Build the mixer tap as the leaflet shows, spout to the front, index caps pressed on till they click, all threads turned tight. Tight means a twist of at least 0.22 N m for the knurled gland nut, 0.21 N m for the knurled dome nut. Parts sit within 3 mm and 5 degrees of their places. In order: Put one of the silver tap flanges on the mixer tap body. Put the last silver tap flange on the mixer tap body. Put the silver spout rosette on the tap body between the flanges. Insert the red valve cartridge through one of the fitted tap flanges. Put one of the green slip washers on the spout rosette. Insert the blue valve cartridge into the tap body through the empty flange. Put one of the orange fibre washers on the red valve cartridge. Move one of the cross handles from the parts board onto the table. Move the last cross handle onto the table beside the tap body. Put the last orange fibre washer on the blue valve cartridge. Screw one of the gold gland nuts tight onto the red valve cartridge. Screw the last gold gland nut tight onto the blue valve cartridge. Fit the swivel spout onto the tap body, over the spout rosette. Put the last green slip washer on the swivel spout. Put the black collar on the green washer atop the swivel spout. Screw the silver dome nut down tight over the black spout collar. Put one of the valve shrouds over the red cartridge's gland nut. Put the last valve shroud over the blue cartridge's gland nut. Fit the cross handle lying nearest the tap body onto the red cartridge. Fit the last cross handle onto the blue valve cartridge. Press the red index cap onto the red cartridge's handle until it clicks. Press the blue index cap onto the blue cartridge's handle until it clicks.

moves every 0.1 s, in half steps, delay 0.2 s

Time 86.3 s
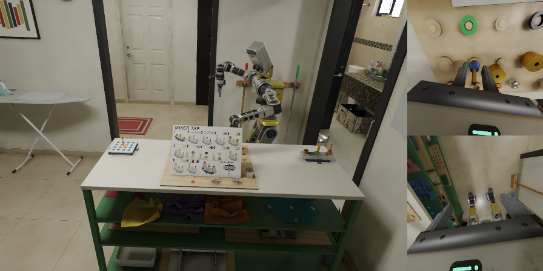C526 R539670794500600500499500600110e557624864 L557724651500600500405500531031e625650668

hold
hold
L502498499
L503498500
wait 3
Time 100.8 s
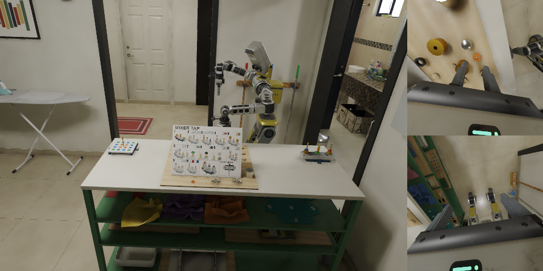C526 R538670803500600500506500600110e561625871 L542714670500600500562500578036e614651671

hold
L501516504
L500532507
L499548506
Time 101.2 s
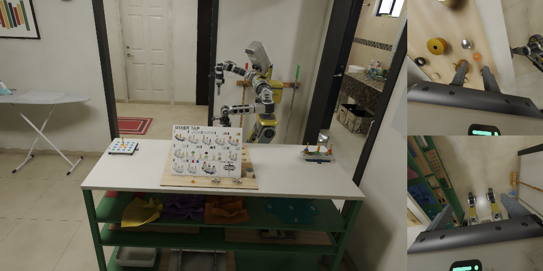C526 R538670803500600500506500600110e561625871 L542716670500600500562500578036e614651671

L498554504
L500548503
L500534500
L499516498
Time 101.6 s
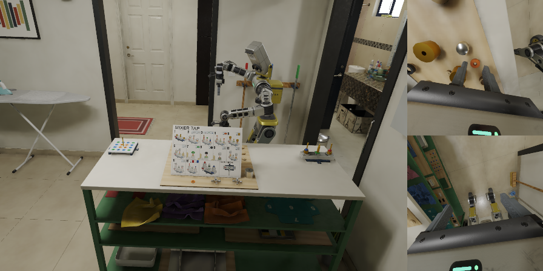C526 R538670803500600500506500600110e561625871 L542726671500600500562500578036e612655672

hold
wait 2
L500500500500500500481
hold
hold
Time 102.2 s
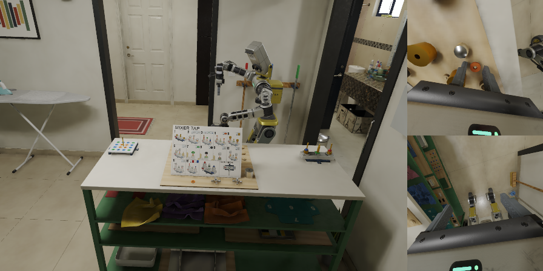C526 R538670803500600500506500600110e561625871 L542728671500600500562500578023e612656672

hold
hold
L500500500500500500493
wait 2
L501480502
L505458496
L523440483500492500500
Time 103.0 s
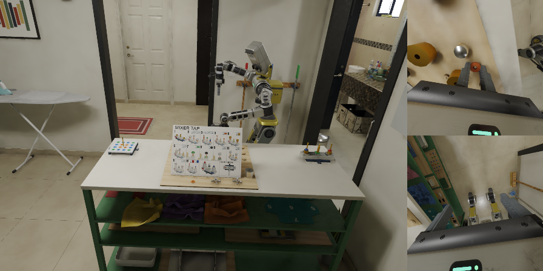C526 R538670803500600500506500600110e561625871 L542725671500600500562500578023e612655672

L545434467500484500500
L568442450500476500500
L584456439500470500500
L589462432500468500500
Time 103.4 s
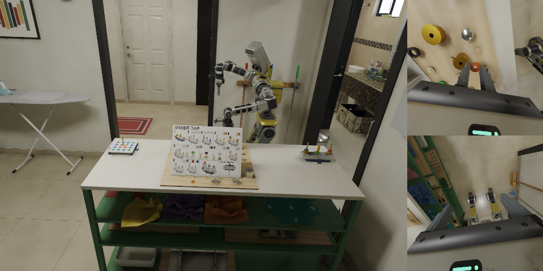C526 R538670803500600500506500600110e561625871 L554713662500600499551500586023e620637671

L589464432502468499500
L589464432502468499500
L588464433500468500500
L582466440500472500500
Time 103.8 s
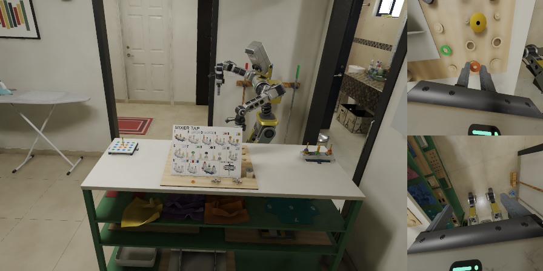C526 R538670803500600500506500600110e561625871 L573705647500600500528500596023e630620676

L573472447499476498500
L555480460499480498500
L537486473502486499500
L519492486502494499500
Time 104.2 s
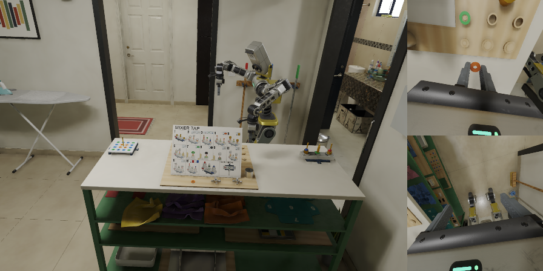C526 R538670803500600500506500600110e561625871 L587699637500600500511500599023e638616679

hold
hold
hold
B497500504
B490500514
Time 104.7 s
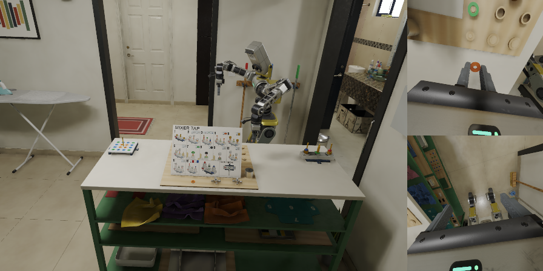C526 R538670803500600500506500600110e561625871 L589699636500600501509499600023e639616679

B480499528
L506500498 B470499543
R505498496 B461498555
B455498564
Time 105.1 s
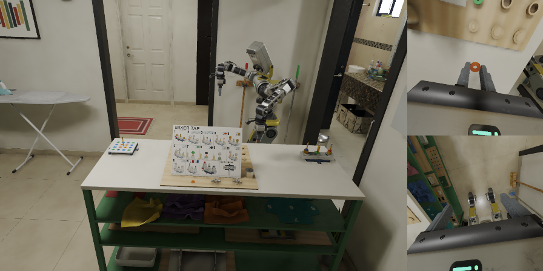C526 R546670795500600500498500600110e563625865 L609699632501600501502499600023e656616680

L503500500 B452497569
L503498500 B451497572
B452496570
B455497565
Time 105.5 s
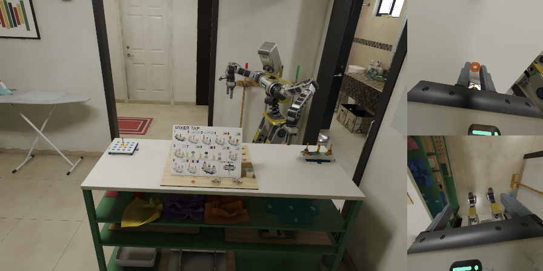C526 R567670779500600500480500598110e572625848 L658699630500600501484499599023e701616687

B460498557
B468499547
B477499534
R496502501 L494500499 B488499518
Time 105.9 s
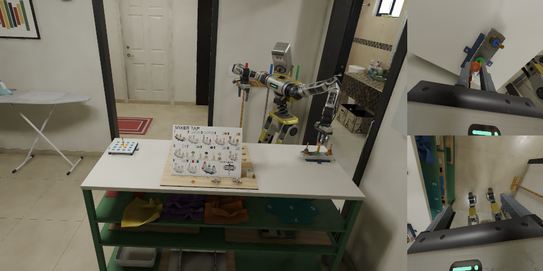C526 R593669765500600500461500592110e582624836 L714699638499600501464499593023e738616700

hold
R494502502 L494500499
hold
L500500500
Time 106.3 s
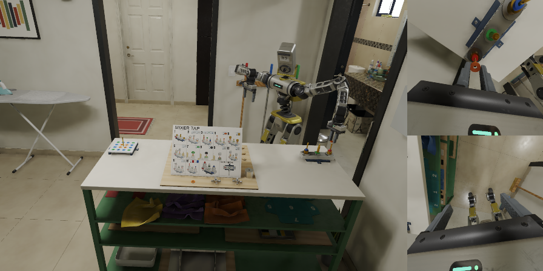C526 R596670764500600500458500591110e584625835 L721698641500600501461499592023e744616703

hold
hold
hold
L497504500
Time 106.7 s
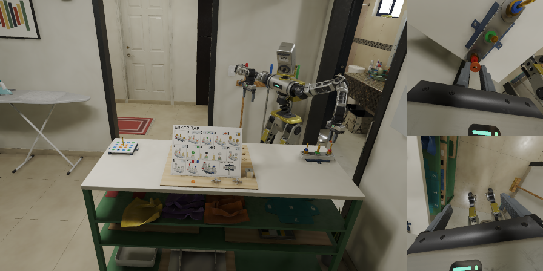C526 R597670764500600500458500591110e584625835 L720698641500600501461499592023e744616703

L493508498
hold
hold
hold
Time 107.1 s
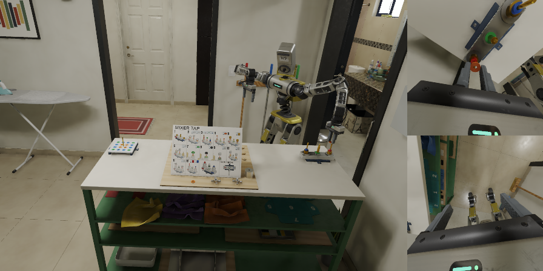C526 R597670764500600500458500591110e584625835 L720700640500600501461499592023e743616702

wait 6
L499500498
hold
hold
hold
L512508506
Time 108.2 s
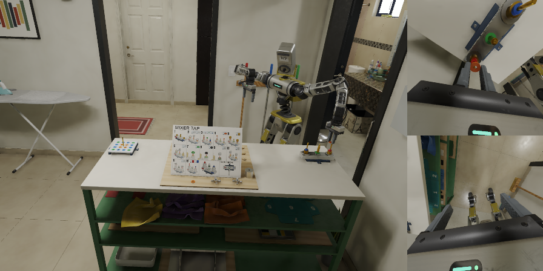C526 R597670764500600500458500591110e584625835 L719699640500600501461499592023e743616702

L523514511498500501500
L518516507
L507516502
hold
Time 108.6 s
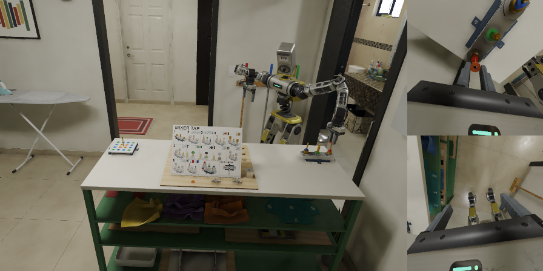C526 R597670764500600500458500591110e584625835 L723702642499600500461500592023e745616703

L498508501
hold
hold
hold
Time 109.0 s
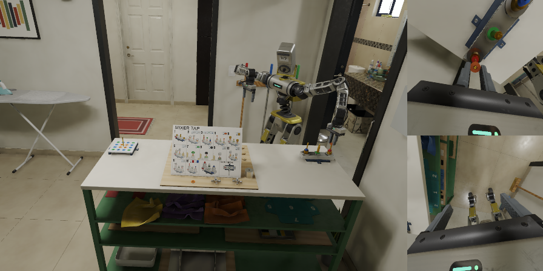C526 R597670764500600500458500591110e584625835 L723703642499600500461500592023e745617703

L500512500
L502526499
L502536499
L500538500
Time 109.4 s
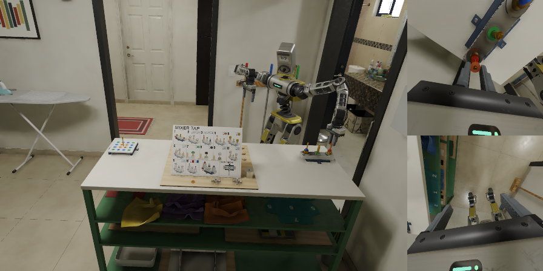C526 R597670764500600500458500591110e584625835 L723706642499600500461500592023e744618702

L500534500
L500524500
L500512500
hold
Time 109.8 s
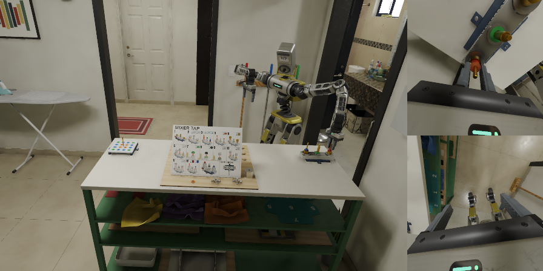C526 R597670764500600500458500591110e584625835 L723713642499600500461500592023e744621700

hold
hold
L501502502502500499510
L501502502502500499509
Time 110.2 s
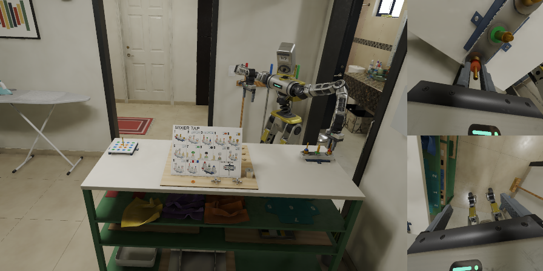C526 R597670764500600500458500591110e584625835 L723713642499600500461500592023e744621700

L500502500500500500500
hold
hold
hold
L500478500
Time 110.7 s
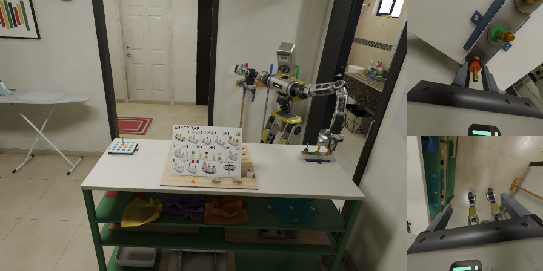C526 R597670764500600500458500591110e584625835 L723714642500600500461500592032e744621700

L498454501
L494428505
L484410512e503458528
L466404525e499450533
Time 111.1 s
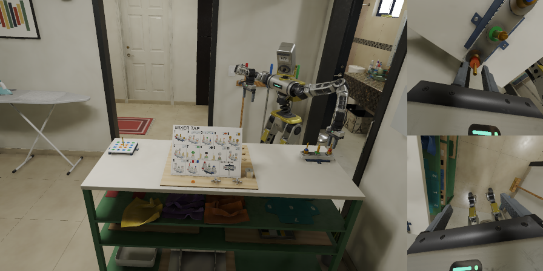C526 R597670764500600500458500591110e584625835 L722702642500600500461500592032e745617703

L447406536e496452535
L438410543e493454535
L434412546e492458533
L435414547e503478525
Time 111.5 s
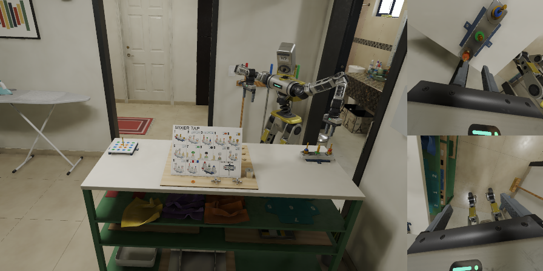C526 R597670764500600500458500591110e584625835 L712684649500600500461500592032e744607710

L435414547e517504513
L441420541e516516501
L447430536e505512494
L458448528
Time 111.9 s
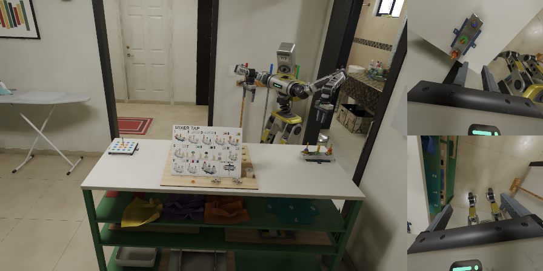C526 R597670764500600500458500591110e584625835 L697663660500600500461500592032e746605714

L473466520
L487484509
hold
hold
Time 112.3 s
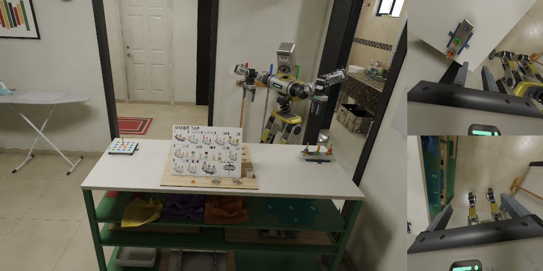C526 R597670764500600500458500591110e584625835 L692657664500600500461500592032e745604713

hold
L500500500 B501500499
B508500491
B520500476
L493500498 B534499459
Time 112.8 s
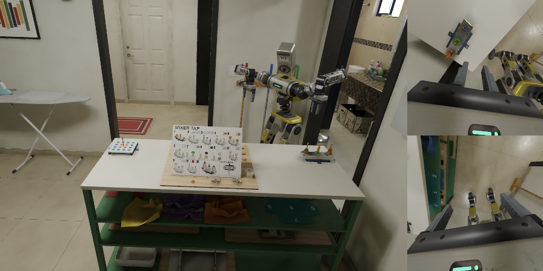C526 R596670765500600500458500591110e583625835 L691657664499600500461500592032e743604712

R493504500 B546498445
R494502502 L493500500 B553497436
B556496433
B554496436
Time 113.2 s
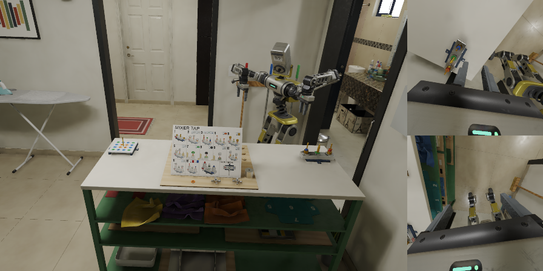C526 R576670771500600500471500596110e571625845 L657657658499600500474500597032e710604698

B548497442
B538498453
B526499468
B512500485
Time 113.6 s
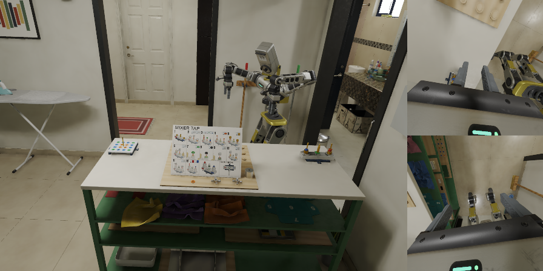C526 R549670785500600500489500599110e559625857 L607657660500600500493500600032e670604689

R505498496 L509500498 B503500497
B503500501
B508500501
B513500500
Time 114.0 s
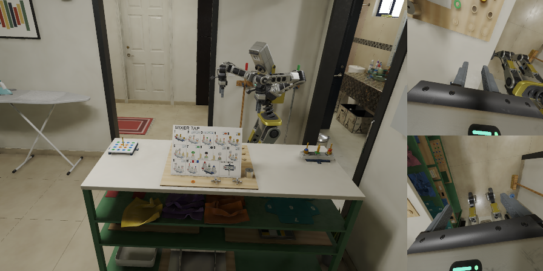C526 R544670789500600500493500600110e557625859 L597657661500600500497500600032e663604688

B518500499
B522500498
B526500498
L497500500 B530500498
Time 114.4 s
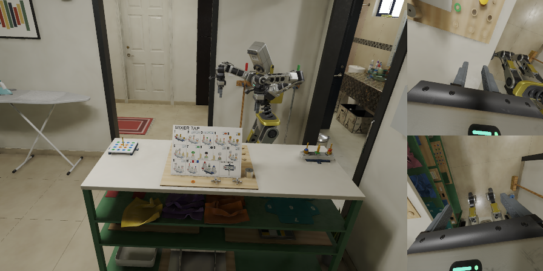C526 R537670789500600500493500600110e550625859 L589657660500600500497500600032e656604688

B534500498
B537500498
B541500498
B544500498
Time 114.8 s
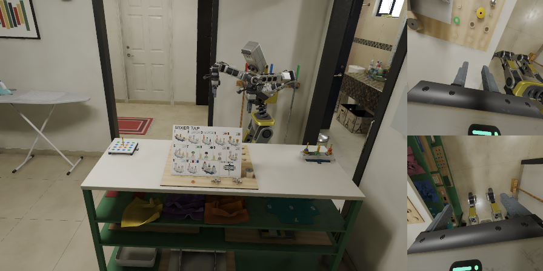C526 R522670788500600500494500600110e536625858 L574657660500600500498500600032e641604686

B547500498
B550500497
B554500497
B557500497
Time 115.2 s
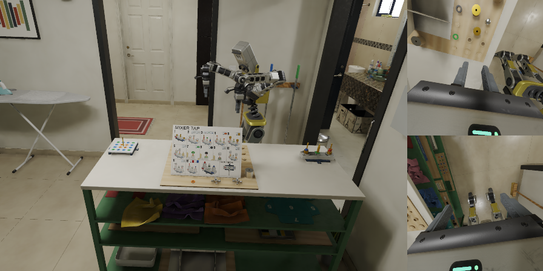C526 R502670788500600500495500600110e516625858 L552657659500600500498500600032e620604685

B559500497
B561500497
B564500497
B566499496
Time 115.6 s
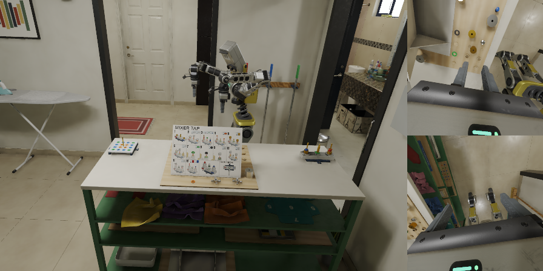C526 R476670787500600500496500600110e491625857 L525657658500600500499500600032e593604683

B568499496
B570500496
B571500497
B572500496
